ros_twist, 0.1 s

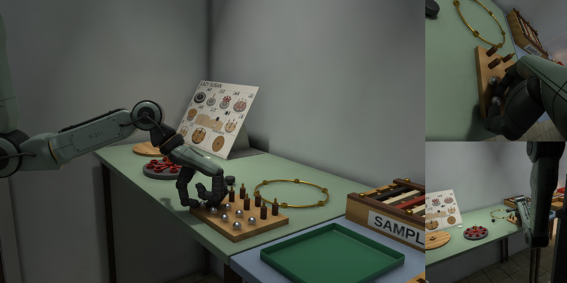R 469 -291 16, -8 -16 -98, 79 -62 4, 7, tips 22 35 129, 24 70 131, 8 52 90, -13 49 80. Base. Camera -20 -947 380, 60 77 -23, 79 -62 1

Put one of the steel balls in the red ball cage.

twist: {linear: {x: 0.000, y: 0.000, z: 0.000}, angular: {x: 0.00, y: 0.00, z: 0.00}}
gripper: {position: 0.005}
thumb: {thumb_x: 0.004, thumb_y: 0.027, thumb_z: -0.009}
index: {index_x: -0.006, index_y: 0.012, index_z: -0.011}
middle: {middle_x: 0.000, middle_y: 0.000, middle_z: -0.020}
ring: {ring_x: 0.000, ring_y: 0.000, ring_z: -0.015}
cmd_vel: {linear: {x: 0.000, y: 0.000}, angular: {z: 0.00}}
